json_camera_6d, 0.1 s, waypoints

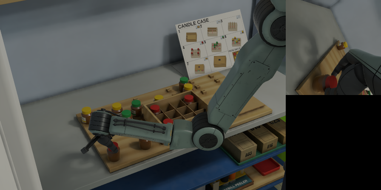R -122 194 1474, 40 63 66, -51 -44 73, 19, tips 19 28 148, 20 81 150, 8 51 86, -13 48 76. Base. Camera 1860, -5 -84 -54
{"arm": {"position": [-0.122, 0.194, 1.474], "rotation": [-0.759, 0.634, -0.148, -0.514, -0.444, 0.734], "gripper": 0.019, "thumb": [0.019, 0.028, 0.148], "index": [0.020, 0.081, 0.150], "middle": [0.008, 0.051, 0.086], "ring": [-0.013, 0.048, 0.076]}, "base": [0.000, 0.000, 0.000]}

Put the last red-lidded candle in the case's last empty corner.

{"arm": {"position": [-0.117, 0.136, 1.443], "rotation": [-0.756, 0.639, -0.143, -0.514, -0.444, 0.734], "gripper": 0.005, "thumb": [0.020, 0.043, 0.145], "index": [0.022, 0.067, 0.147], "middle": [0.008, 0.052, 0.080], "ring": [-0.013, 0.049, 0.071]}, "base": [0.000, 0.000, 0.000]}
